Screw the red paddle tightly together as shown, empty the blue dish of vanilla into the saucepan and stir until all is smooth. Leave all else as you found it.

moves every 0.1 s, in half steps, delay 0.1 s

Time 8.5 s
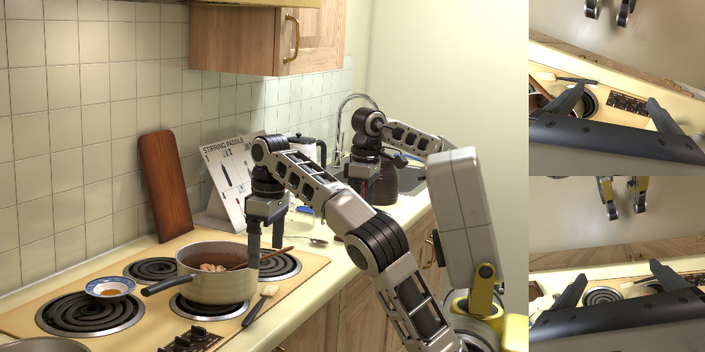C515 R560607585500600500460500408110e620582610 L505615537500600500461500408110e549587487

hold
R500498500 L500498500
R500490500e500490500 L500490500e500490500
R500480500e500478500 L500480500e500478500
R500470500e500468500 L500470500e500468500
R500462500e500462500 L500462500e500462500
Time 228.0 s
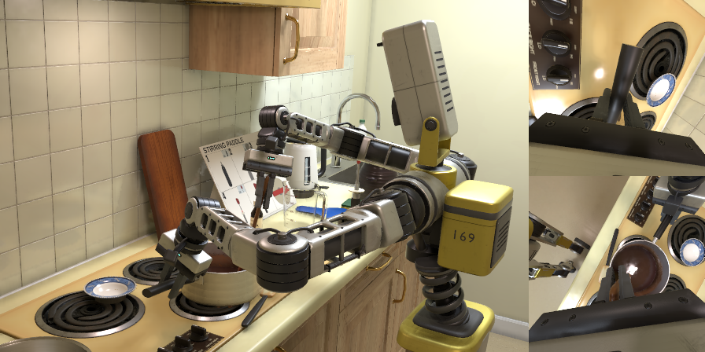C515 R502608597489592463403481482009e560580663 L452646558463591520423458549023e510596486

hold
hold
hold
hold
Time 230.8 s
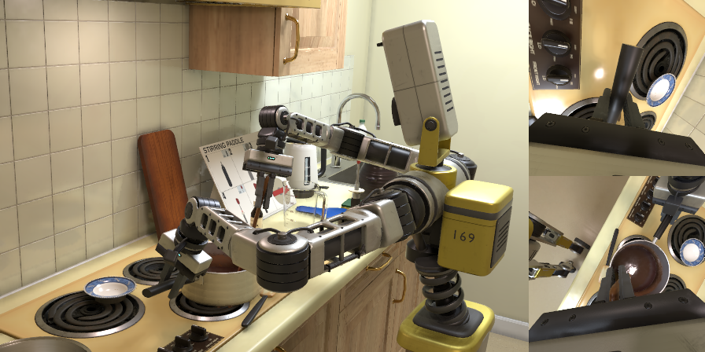C515 R502608597489592463403481482009e560580663 L452646558463591520423458549023e510596486

hold
hold
hold
hold
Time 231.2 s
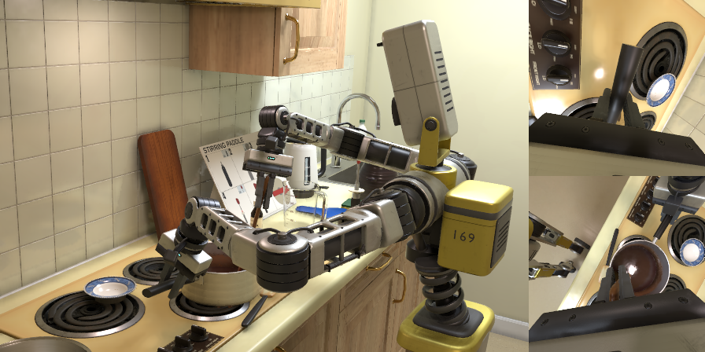C515 R502608597489592463403481482009e560580663 L452646558463591520423458549023e510596486

hold
hold
hold
hold
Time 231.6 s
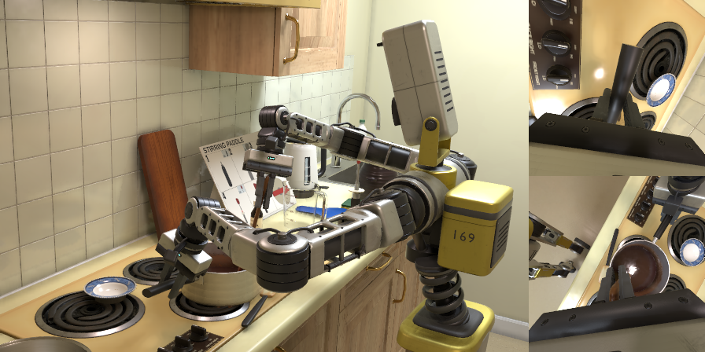C515 R502608597489592463403481482009e560580663 L452646558463591520423458549023e510596486

hold
hold
hold
hold
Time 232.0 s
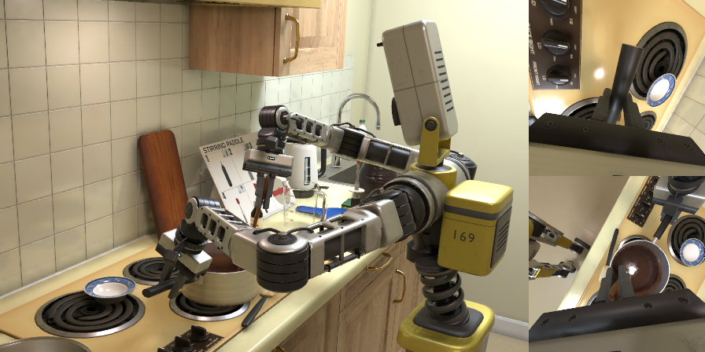C515 R502608597489592463403481482009e560580663 L452646558463591520423458549023e510596486

hold
hold
hold
hold
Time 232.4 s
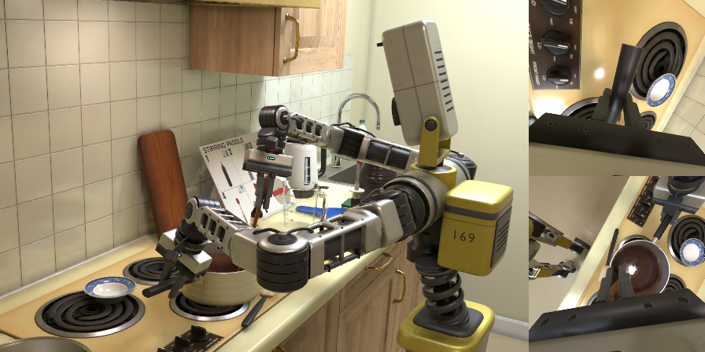C515 R502608597489592463403481482009e560580663 L452646558463591520423458549023e510596486

hold
hold
hold
hold
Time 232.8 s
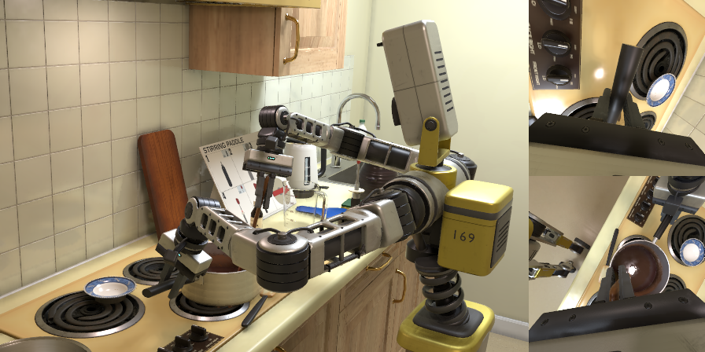C515 R502608597489592463403481482009e560580663 L452646558463591520423458549023e510596486

hold
hold
hold
hold
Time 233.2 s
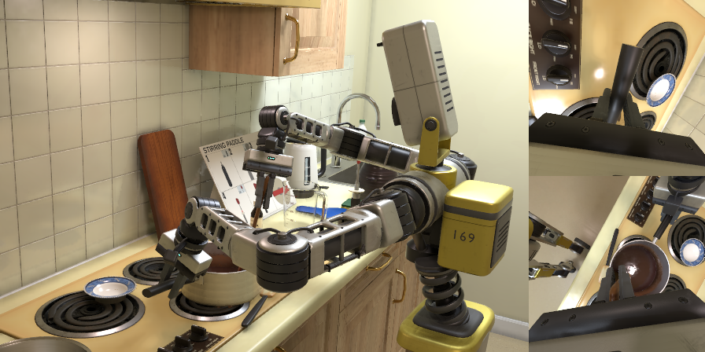C515 R502608597489592463403481482009e560580663 L452646558463591520423458549023e510596486

hold
hold
hold
hold
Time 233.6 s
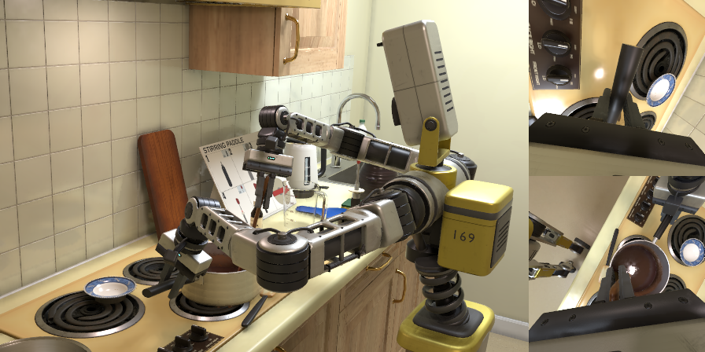C515 R502608597489592463403481482009e560580663 L452646558463591520423458549023e510596486

hold
hold
R499500504502500501500
R497500507504500501500
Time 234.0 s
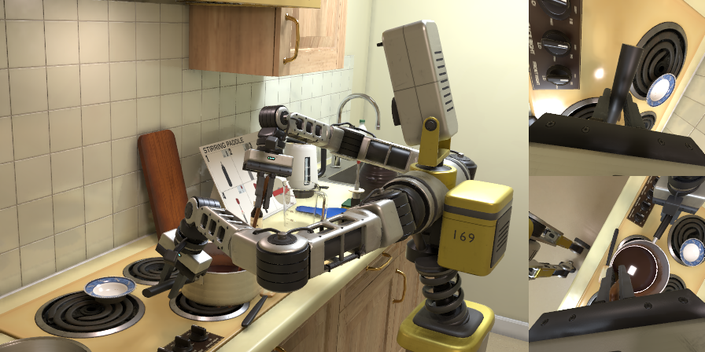C515 R502608597489592463403481482009e560580663 L452646558463591520423458549023e510596486

R492500514506502502500
R488500519507502503500
R487500523509502504500
R489500523509502504500
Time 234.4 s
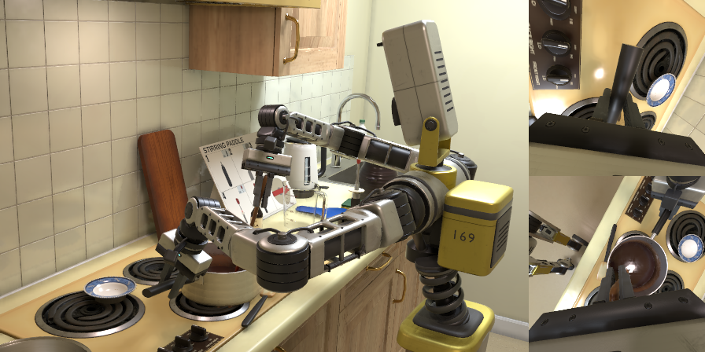C515 R500608600487594467404480482009e560578662 L452646558463591520423458549023e510596486

R489502523512502502500
R487502523512502502500
R487500523509502504500
R487500529511504504500
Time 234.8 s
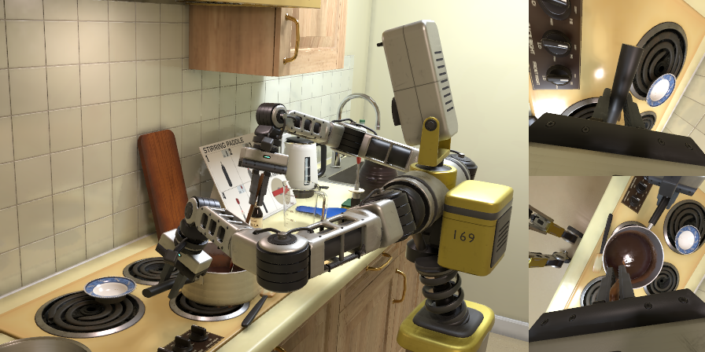C515 R498608604485595474404480481009e560577662 L452646558463591520423458549023e510596486

R487502529514504503500
R485502526516504504500
R486502525516504504500
R487500527514504503500
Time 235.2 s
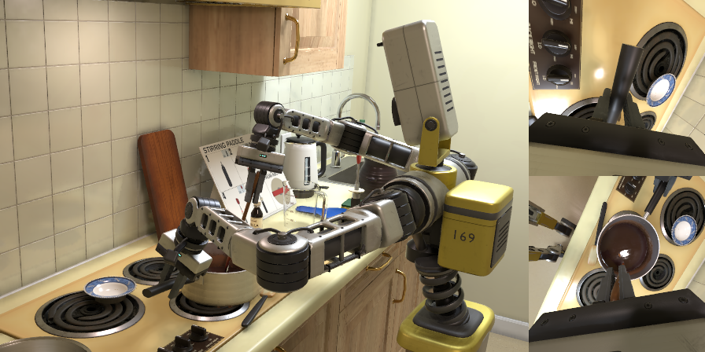C515 R495608610482597482404478482009e560575662 L452646558463591520423458549023e510596486

R487500527514504503500
R485502526513502505500
R486502525513502505500
R489500523513504505500
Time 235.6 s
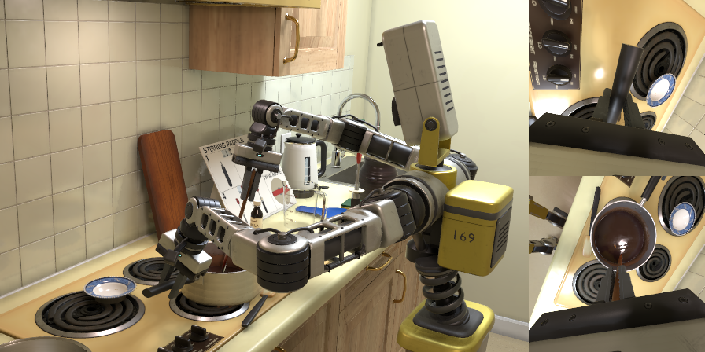C515 R492608615479597489404477482009e561574661 L452646558463591520423458549023e510596486

R491500518511502504500
R493500512507502503500
R497500501
R503500486
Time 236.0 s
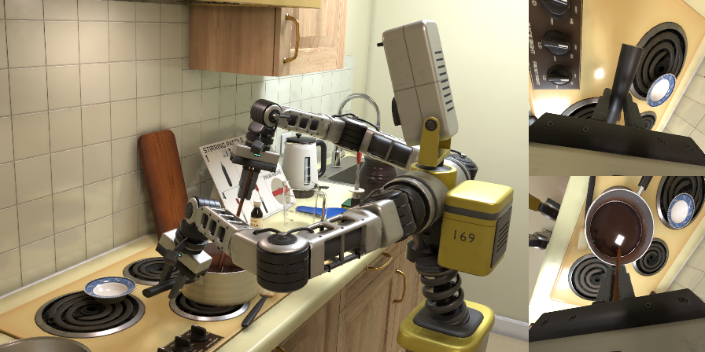C515 R491608618478597493404477482009e561573661 L452646558463591520423458549023e510596486

R509500467500500500500
R513498451496498499500
R514498448494496498500
R514498454492498499500
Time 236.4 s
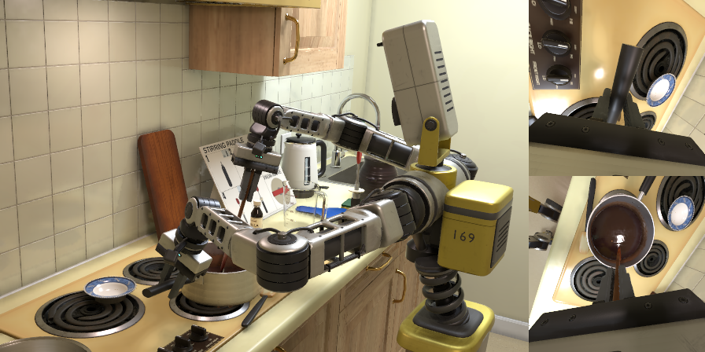C515 R493608610478597494404477482009e559572657 L452646558463591520423458549023e510596486

R509498465
R508500475496498499500
R505500483497498497500
R504500491
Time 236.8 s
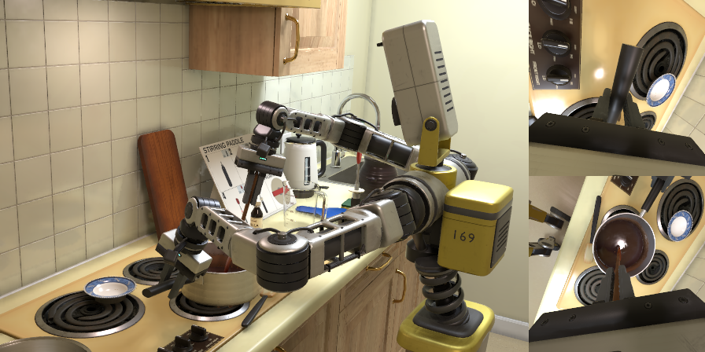C515 R495608604478597491405477482009e559572656 L452646558463591520423458549023e510596486

R502502494496500499500
hold
hold
hold
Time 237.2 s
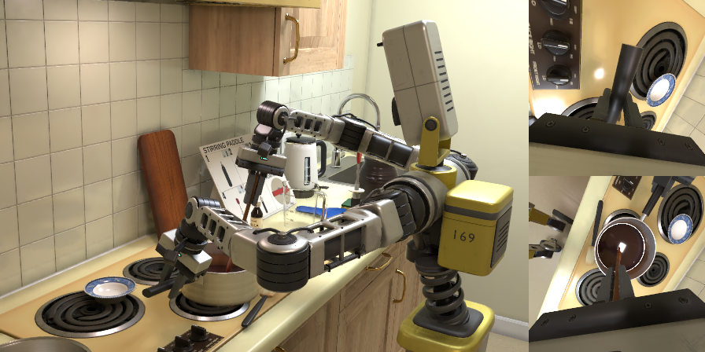C515 R495607603478597489404477482009e559572656 L452646558463591520423458549023e510596486

hold
hold
hold
hold
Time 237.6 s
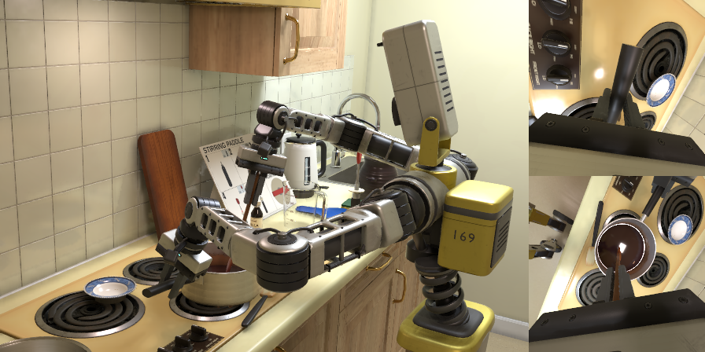C515 R495607602479597489404477482009e559572656 L452646558463591520423458549023e510596486

hold
hold
hold
hold
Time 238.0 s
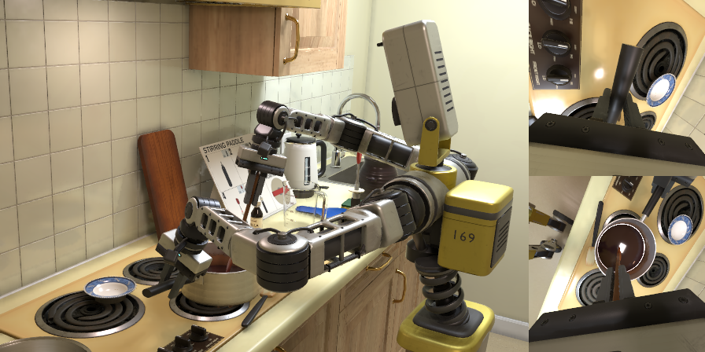C515 R495607602479597489404477482009e559572656 L452646558463591520423458549023e510596486

hold
hold
hold
hold
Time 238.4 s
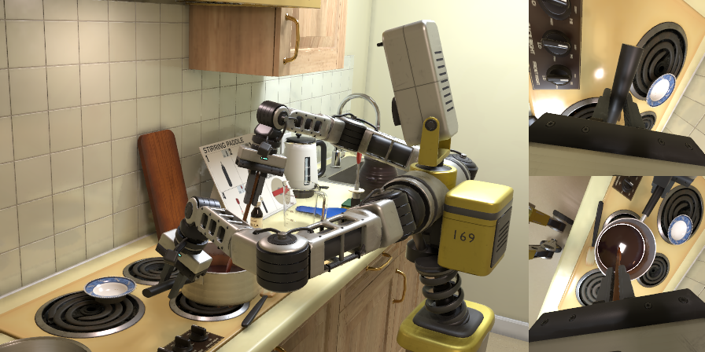C515 R495607602479597489404477482009e559572656 L452646558463591520423458549023e510596486

hold
hold
hold
hold
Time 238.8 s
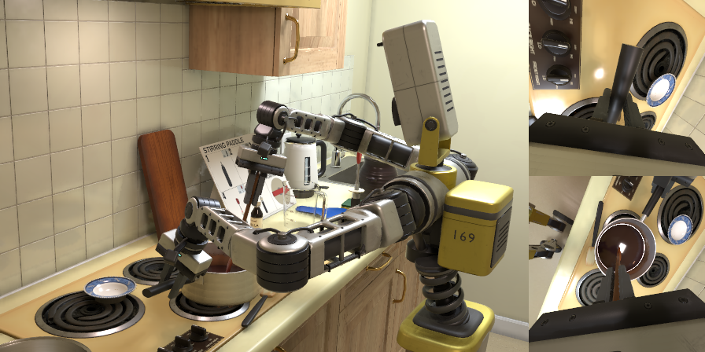C515 R495607602479597489404477482009e559572656 L452646558463591520423458549023e510596486

hold
hold
hold
hold
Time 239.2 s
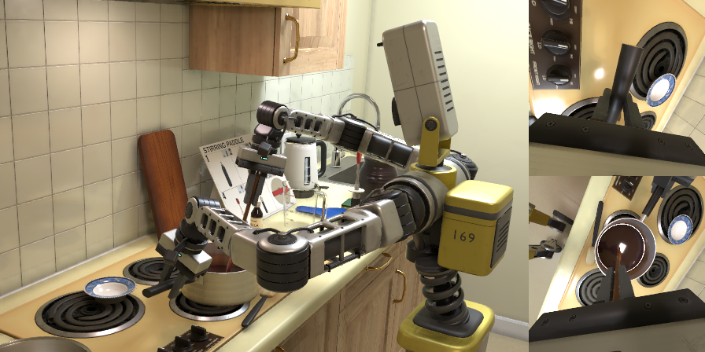C515 R495607602479597489404477482009e559572656 L452646558463591520423458549023e510596486

hold
hold
hold
hold
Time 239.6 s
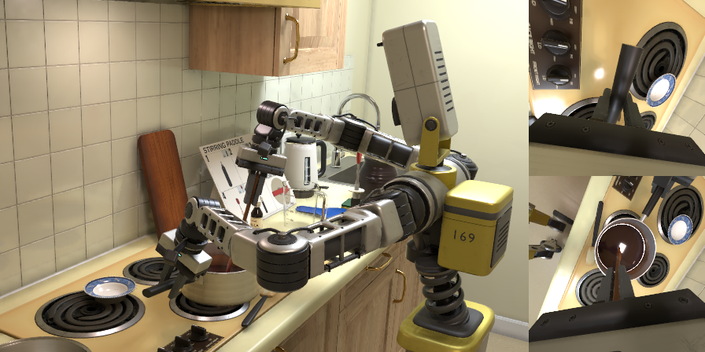C515 R495607602479597489404477482009e559572656 L452646558463591520423458549023e510596486

hold
hold
hold
R498502506503500499500
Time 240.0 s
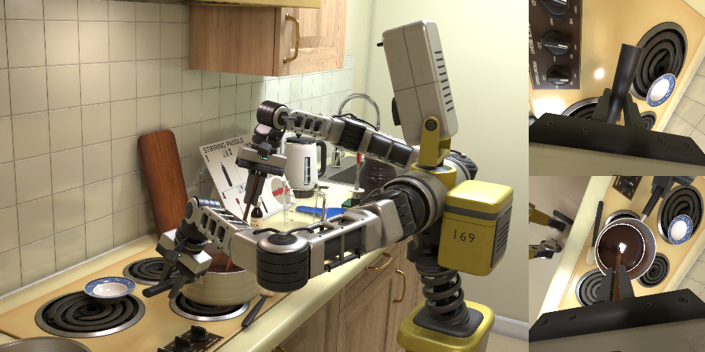C515 R495607602479597489404477482009e559572656 L452646558463591520423458549023e510596486

R495502513506502500500
R491504522512502502500
R490502531516504502500
R489500534516504502500
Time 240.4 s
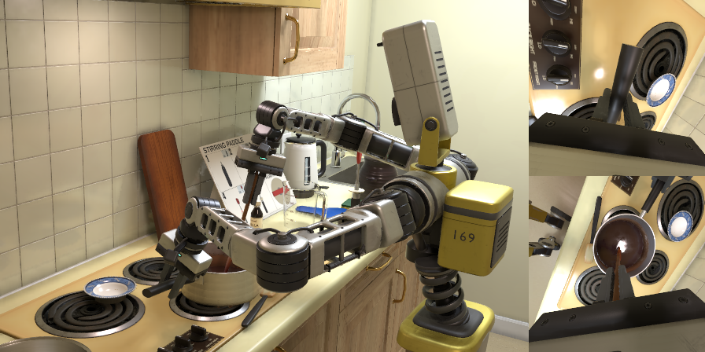C515 R494608606478597495404477482009e559571655 L452646558463591520423458549023e510596486

R490498532514504503500
R493498529509502504500
R494500528506502502500
R494500526504502501500
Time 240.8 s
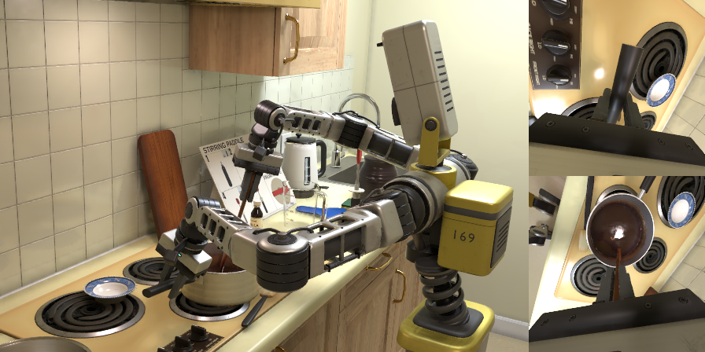C515 R492607612476597504404477482009e559570656 L452646558463591520423458549023e510596486

R494502528506502500500
R493502529
R494502528
R494502521506502500500
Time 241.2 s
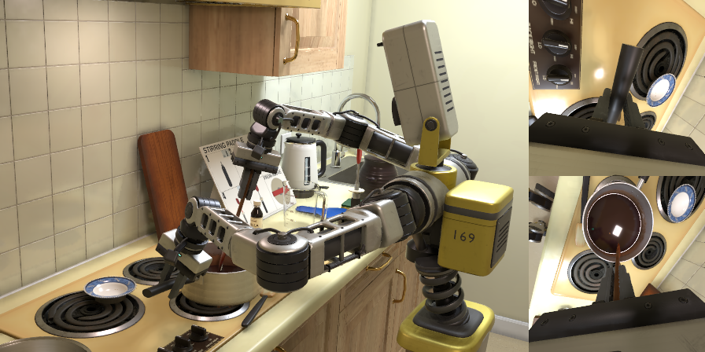C515 R491607617476597505405477482009e560570658 L452646558463591520423458549023e510596486

R497502514
R502502501
R508502486503502499500
R518500466499500497500
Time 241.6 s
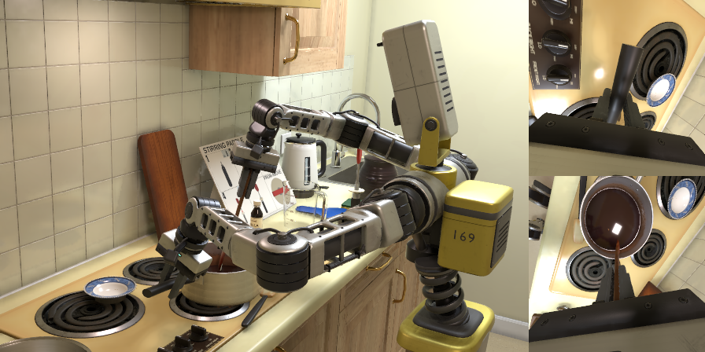C515 R491608618475597506404477482009e560570657 L452646558463591520423458549023e510596486

R524498445495498496500
R527498436491498495500
R528498438491498495500
R527500453491498495500
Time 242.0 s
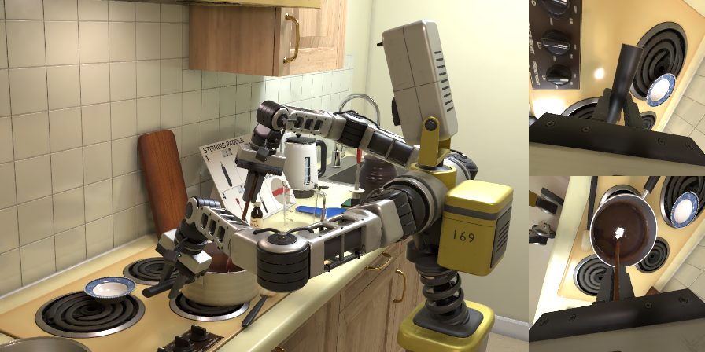C515 R496607607478598503404479482009e559569654 L452646558463591520423458549023e510596486

R524502466493498495500
R518504477
R514506482495500496500
R511504489
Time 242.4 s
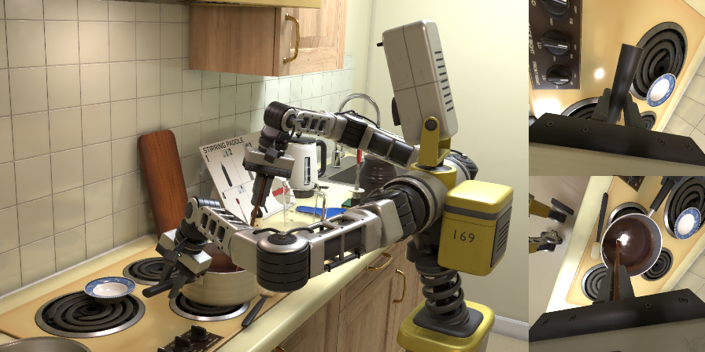C515 R500608600480598499404480482009e558569653 L452646558463591520423458549023e510596486

R507502494
hold
hold
R500500500
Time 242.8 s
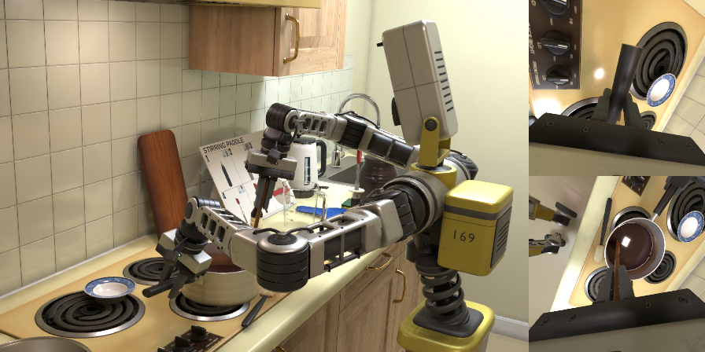C515 R502608598481598498403481482009e558569653 L452646558463591520423458549023e510596486

hold
hold
hold
hold
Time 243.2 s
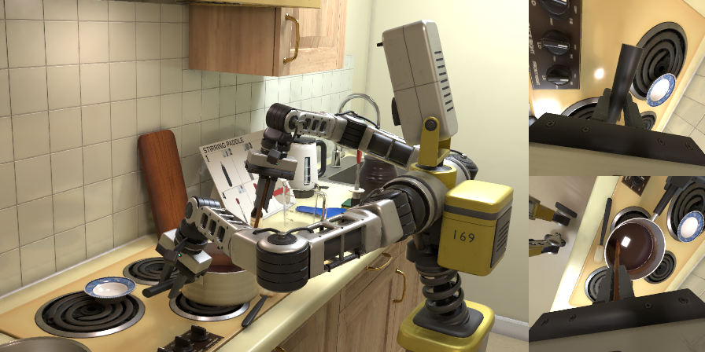C515 R502608598481598498403481482009e558569653 L452646558463591520423458549023e510596486

hold
R500502500
R500504500
R500508500
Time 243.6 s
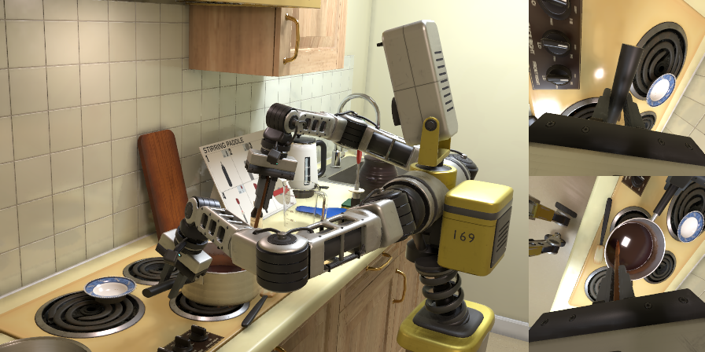C515 R502608598481598498403481482009e558570653 L452646558463591520423458549023e510596486

R500508500
R500506500
R500508500
R500510500
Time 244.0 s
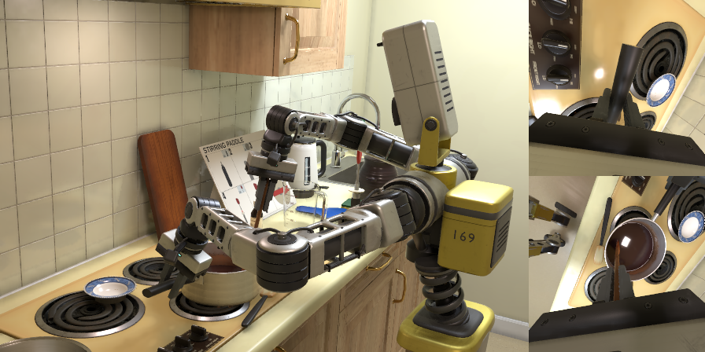C515 R502609598481598498403481482009e558570653 L452646558463591520423458549023e510596486

R500500500
hold
hold
R500500500
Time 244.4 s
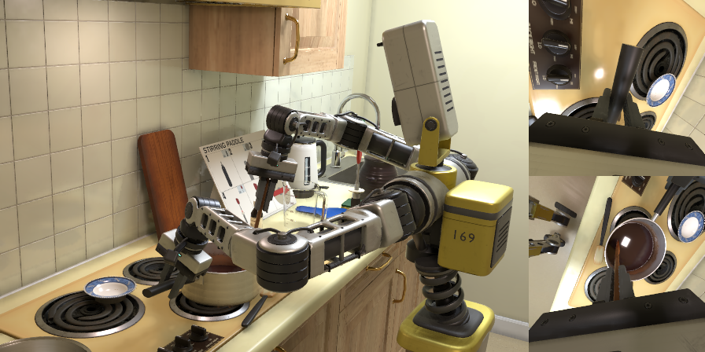C515 R502609598481598498403481482009e558570653 L452646558463591520423458549023e510596486

hold
hold
hold
hold
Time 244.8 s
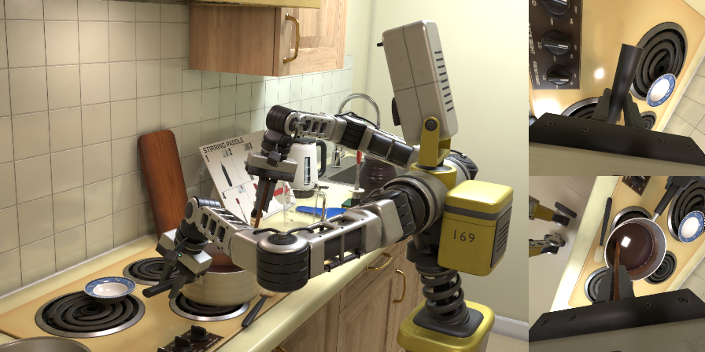C515 R502609598481598498403481482009e558570653 L452646558463591520423458549023e510596486

hold
hold
hold
hold
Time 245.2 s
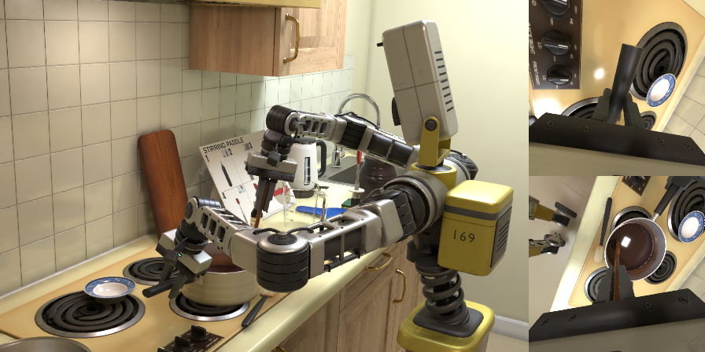C515 R502609598481598498403481482009e558570653 L452646558463591520423458549023e510596486

hold
hold
hold
hold
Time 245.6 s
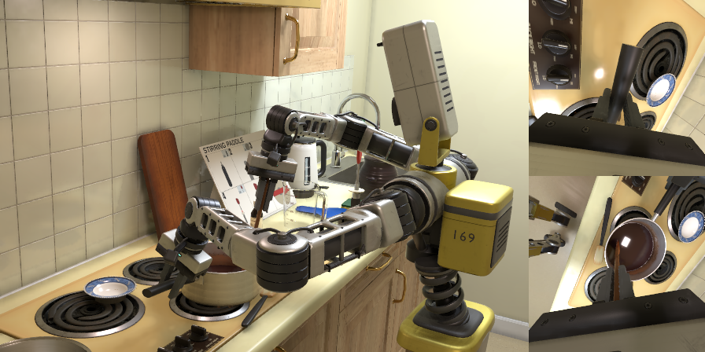C515 R502609598481598498403481482009e558570653 L452646558463591520423458549023e510596486

hold
hold
hold
hold
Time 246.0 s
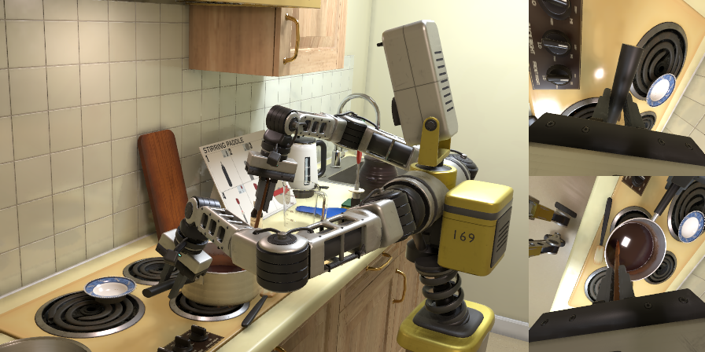C515 R502609598481598498403481482009e558570653 L452646558463591520423458549023e510596486

hold
hold
hold
hold
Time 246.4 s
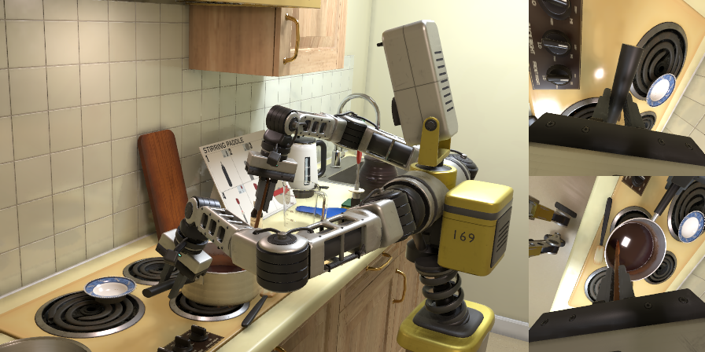C515 R502609598481598498403481482009e558570653 L452646558463591520423458549023e510596486

hold
hold
hold
R499500508
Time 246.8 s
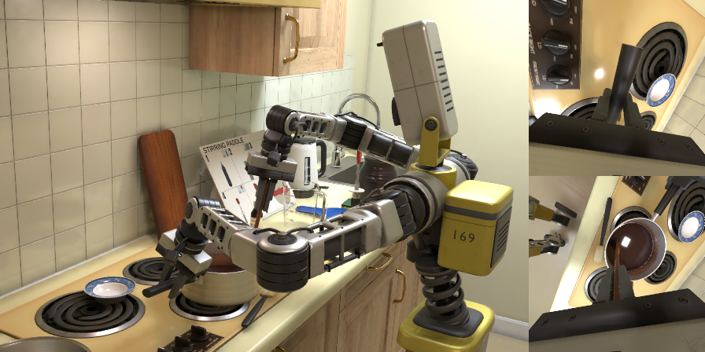C515 R502609598481598498403481482009e558570653 L452646558463591520423458549023e510596486

R496498548503498497500
R488498586507498498500
R456502579508502507500
R425506544508502514500
